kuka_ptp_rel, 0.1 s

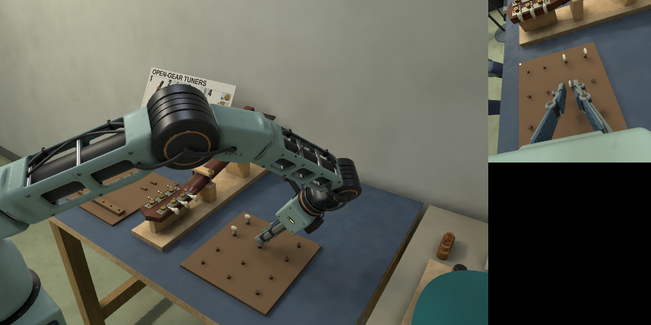R joints 40 64 20 66 14 75 -130, 560 -144 51, -6 61 -79, 99 10 1, 19. Torso joints 405. Base. Camera -5 -602 672, 64 59 -50, 67 -74 -2

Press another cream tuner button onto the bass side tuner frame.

PTP_REL {A1 -0.25, A2 0.16, A3 0.09, A4 0.62, A5 0.05, A6 -0.88, A7 0.04}
